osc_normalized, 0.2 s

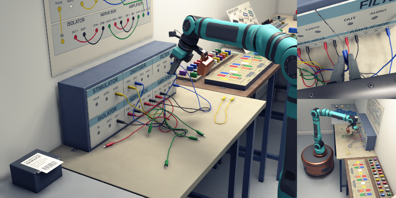R 717 -116 192, 44 11 -89, 24 -97 0, 10. Camera -421 1144 760, 66 -65 -38, -70 -71 -2

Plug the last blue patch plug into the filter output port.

[0.114, -0.042, -0.021, 0.000, 0.000, 0.000, 1.00]
